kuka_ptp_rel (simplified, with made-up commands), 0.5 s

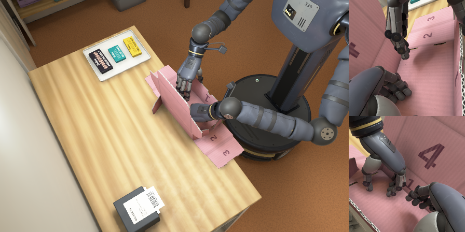R joints 25 12 -26 111 28 -82 16, 527 -42 844, 1 24 -97, 91 40 11, 90, tips 16 -6 124, 21 98 125, 4 98 126, -13 99 122, -28 97 106. L joints 49 30 -57 91 60 -60 -2, 567 58 797, -3 -6 -100, -65 76 -3, 35, tips 17 -23 124, 21 -73 125, 4 -73 125, -12 -75 121, -27 -77 109. Torso joints 634. Base. Camera 938 506 1891, -24 -41 -88, -86 52 -1

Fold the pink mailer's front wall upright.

R: PTP_REL {A1 14.39, A2 0.32, A3 -8.29, A4 -16.20, A5 10.62, A6 -11.80, A7 10.87}
R: GRIP(87.2)
R: SET_thumb({thumb_x -0.9, thumb_y 1.0, thumb_z 0.2})
L: PTP_REL {A1 -0.08, A2 -0.01, A3 -0.02, A4 -0.09, A5 -0.01, A6 0.12, A7 -0.08}
L: GRIP(37.8)
SET_torso({t1 1.0})
